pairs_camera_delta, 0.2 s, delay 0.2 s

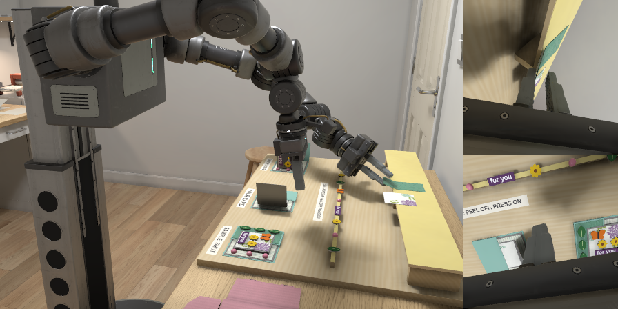R 157 69 982, 17 95 26, -25 29 -92, 0. L 399 60 1108, 60 60 -53, 45 -80 -39, 16. Base. Camera 474, 0 -95 -30

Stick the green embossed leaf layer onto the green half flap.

R: position x=+0 y=+0 z=+0 | L: position x=+0 y=+0 z=+0 grip=-16
